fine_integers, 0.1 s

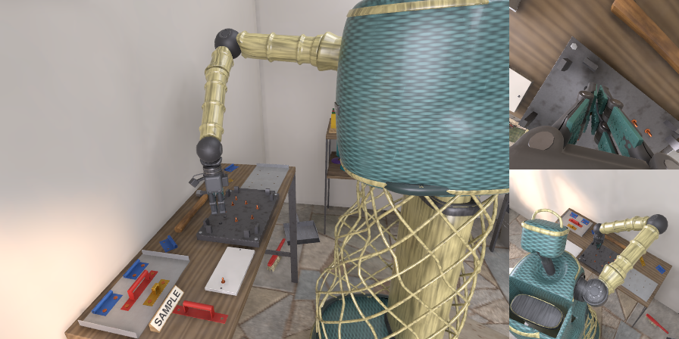R 607 -39 82, 0 0 -100, 12 -99 0, 4. Base. Camera 383 908 664, 8 -91 -41, -100 -5 -8
60699,-3866,8242,31325,1924,3,441,0,0,0

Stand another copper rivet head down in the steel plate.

61261,-6023,7019,31278,1909,11,1,-3,0,-2
